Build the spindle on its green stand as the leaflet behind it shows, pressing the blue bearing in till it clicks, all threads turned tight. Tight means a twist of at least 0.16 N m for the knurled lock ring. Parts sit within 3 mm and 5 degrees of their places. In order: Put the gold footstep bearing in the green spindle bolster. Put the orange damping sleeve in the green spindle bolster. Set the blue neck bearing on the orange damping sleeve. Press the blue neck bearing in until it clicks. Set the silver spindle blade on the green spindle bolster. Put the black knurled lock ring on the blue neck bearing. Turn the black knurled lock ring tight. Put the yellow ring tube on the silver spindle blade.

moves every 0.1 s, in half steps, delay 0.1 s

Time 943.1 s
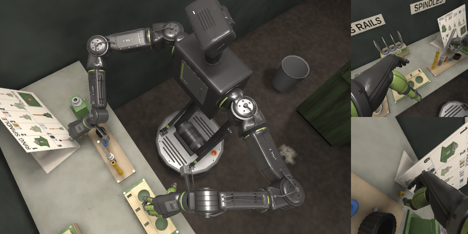C566 R395792355471592526419491443017t515524625i515570626m506543574r490540566l478539560e430720427 L498730277480590539589500545096t515512623i521394624m504394625r487393622l472396602e602710275

R503498503511468504500
R501500503511466504500e497484510
R504500501511466504500
R503500503510470503500
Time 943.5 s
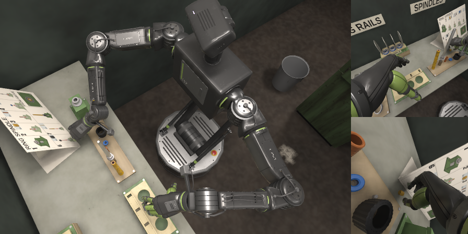C566 R396792355462589526436496423017t515524625i515570626m506543574r490540566l478539560e430717430 L498730277480590539589500545096t515512623i521394624m504394625r487393622l472396602e602710275

R501506504508476500500
R501510503506484500500
hold
R501502503
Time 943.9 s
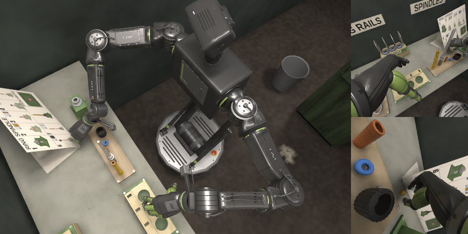C566 R396794355458587525449500414017t515524625i515570626m506543574r490540566l478539560e429716432 L498730277480590539589500545096t515512623i521394624m504394625r487393622l472396602e602710275

hold
hold
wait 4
R500508500
R499520497
